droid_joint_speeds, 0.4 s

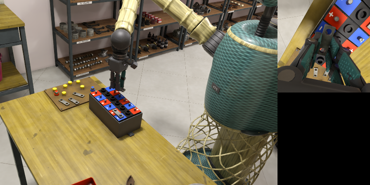R joints 129 43 53 117 -69 -71 115, 647 -166 157, 1 -1 -100, 80 60 0, 20. Torso joints 548. Base. Camera 999 797 835, -36 -74 -57, -92 37 11

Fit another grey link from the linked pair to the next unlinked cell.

[0.01, -0.24, -0.01, 0.09, 0.04, 0.17, 0.91, 1.00, -0.003, 0.000, 0.000, 0.000]
